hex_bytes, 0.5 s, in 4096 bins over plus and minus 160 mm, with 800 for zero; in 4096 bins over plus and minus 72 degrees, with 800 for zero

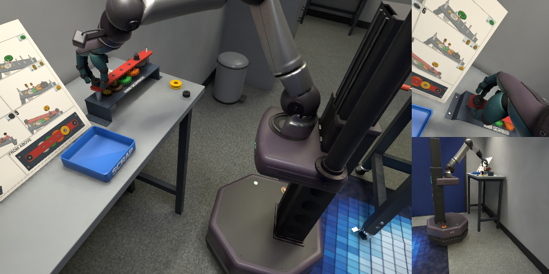R -252 415 634, 0 100 0, -86 0 51, 33, tips 15 23 125, 23 71 125, 6 71 125, -10 40 66, -21 39 60. Base. Camera 1357, 7 68 73, 99 -10 0

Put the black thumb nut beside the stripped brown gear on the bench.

800800800800800800CA48058658028017A18008007A8801800800800800800800800800800
